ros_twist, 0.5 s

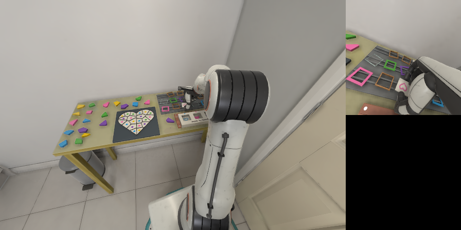R 653 -197 17, 6 16 -98, 95 -31 0, 28, tips 24 32 155, 24 101 156, 9 62 105, -14 57 93, -30 56 84. Base. Camera 19 127 603, 68 -25 -69, -34 -94 0

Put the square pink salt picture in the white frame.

twist: {linear: {x: 0.000, y: 0.000, z: -0.003}, angular: {x: 0.00, y: 0.00, z: 0.00}}
gripper: {position: 0.018}
thumb: {thumb_x: 0.002, thumb_y: 0.017, thumb_z: 0.000}
index: {index_x: 0.000, index_y: -0.010, index_z: 0.000}
middle: {middle_x: 0.000, middle_y: 0.000, middle_z: 0.000}
ring: {ring_x: 0.000, ring_y: 0.000, ring_z: 0.000}
little: {little_x: 0.000, little_y: 0.000, little_z: 0.000}
cmd_vel: {linear: {x: 0.000, y: 0.000}, angular: {z: 0.000}}
